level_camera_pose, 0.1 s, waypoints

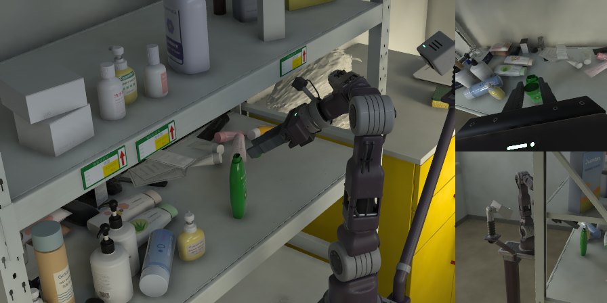R 25 826 1536, -80 56 23, 28 0 96, 33. Camera 2068, -2 48 88, 100 5 0
R506706634420556523528500596033

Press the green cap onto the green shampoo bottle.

R502706634422555530528488595000
